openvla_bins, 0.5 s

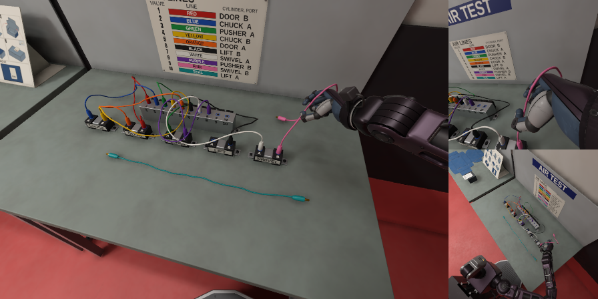R 192 -99 523, -70 17 70, 36 -76 55, 16, tips 14 20 90, 14 59 92, 6 37 62, -8 34 55, -18 32 50. Base. Head 0 50. Camera 531, 0 -64 -77

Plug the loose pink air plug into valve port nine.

128 128 127 128 128 128 51 128 128 128 128 128 128 128 128 128 128 128 128 128 128 128 128 128 128 128 128
